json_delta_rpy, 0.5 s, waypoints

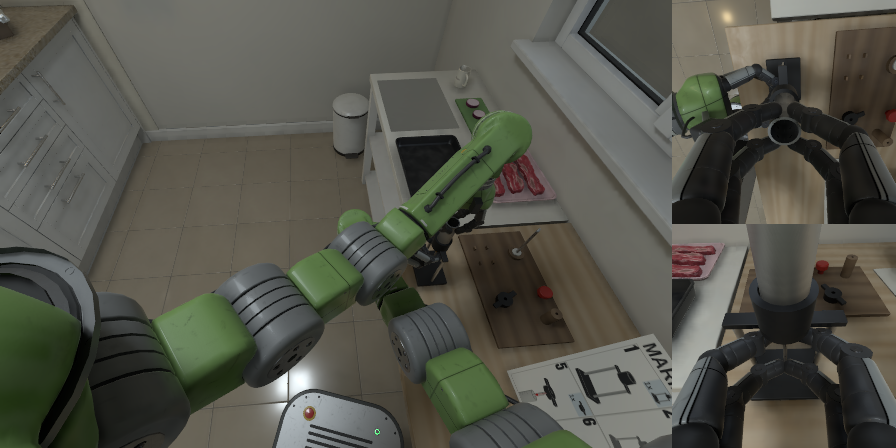R 557 -143 108, 25 -82 -52, -96 -30 0, 13, tips 18 -13 146, 18 16 146, -18 6 143, -18 -6 143. L 559 -157 241, 0 0 -100, 21 -98 0, 4, tips 19 10 145, 18 -10 145, -18 -10 145, -18 11 145. Base. Camera 105 15 827, 55 13 -82, 22 -97 0

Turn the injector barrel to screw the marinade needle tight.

{"right": {"position": {"x": -0.1, "y": 0.2, "z": 0.4}, "rotation": {"roll": -0.1, "pitch": 0.0, "yaw": 0.0}, "grip": 0.00, "thumb": {"thumb_x": 0.1, "thumb_y": 13.3, "thumb_z": -6.0}, "index": {"index_x": 0.0, "index_y": -21.9, "index_z": -9.9}, "middle": {"middle_x": 0.0, "middle_y": -9.6, "middle_z": -4.9}, "ring": {"ring_x": 0.0, "ring_y": 9.5, "ring_z": -4.6}}, "left": {"position": {"x": 0.7, "y": -0.1, "z": 0.2}, "rotation": {"roll": 0.0, "pitch": 0.2, "yaw": -2.4}, "grip": 0.00, "thumb": {"thumb_x": 0.0, "thumb_y": -0.5, "thumb_z": -0.5}, "index": {"index_x": 0.0, "index_y": 1.5, "index_z": -1.0}, "middle": {"middle_x": 0.0, "middle_y": 1.4, "middle_z": -0.9}, "ring": {"ring_x": 0.0, "ring_y": -1.5, "ring_z": -1.0}}, "base": {"forward": 0.0, "left": -0.1, "turn_left": 0.0}}
